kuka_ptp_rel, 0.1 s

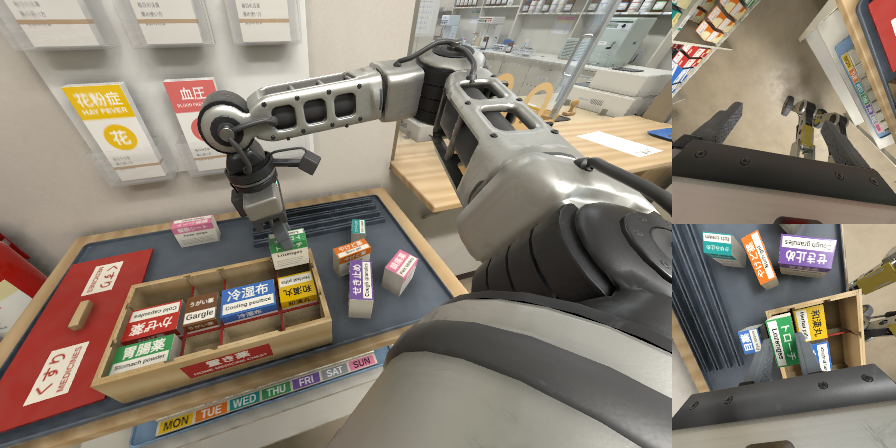R joints 106 49 -104 112 -81 96 1, 389 -229 162, -10 -18 -98, -87 50 0, 31. L joints -2 87 18 131 99 -105 52, 289 350 196, 0 0 -100, 17 -99 0, 110. Torso joints 385. Base. Head -46 41. Camera 99 -61 467, 53 -55 -65, -72 -69 0

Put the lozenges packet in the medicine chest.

R: PTP_REL {A1 -0.64, A2 -0.17, A3 -0.25, A4 -0.13, A5 -0.59, A6 -0.56, A7 0.06}
R: GRIP(27.7)
L: PTP_REL {A1 -0.01, A2 0.10, A3 -0.04, A4 -0.02, A5 0.03, A6 0.09, A7 -0.01}
